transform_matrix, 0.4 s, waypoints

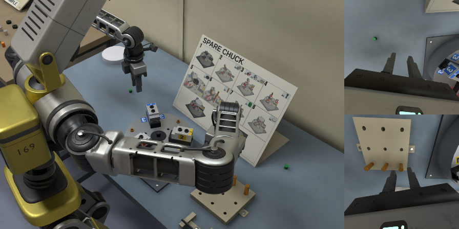R 436 -277 86, 0 1 -100, -42 91 1, 30. L 400 177 112, 0 0 -100, -16 -99 0, 32. Base. Camera -145 -853 1032, 41 61 -68, 82 -57 -1
right matrix: -0.908 -0.419 -0.002 0.436 -0.419 0.908 0.007 -0.277 -0.001 0.007 -1.000 0.086; gripper: 0.030
left matrix: 0.986 -0.165 0.001 0.400 -0.165 -0.986 -0.005 0.177 0.002 0.004 -1.000 0.112; gripper: 0.032
base: 0.000 0.000 0.000

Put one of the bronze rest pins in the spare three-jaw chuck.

right matrix: -0.908 -0.419 0.000 0.436 -0.419 0.908 0.007 -0.277 -0.003 0.006 -1.000 0.086
left matrix: 0.987 0.161 0.004 0.426 0.161 -0.987 0.000 0.280 0.004 0.001 -1.000 0.047
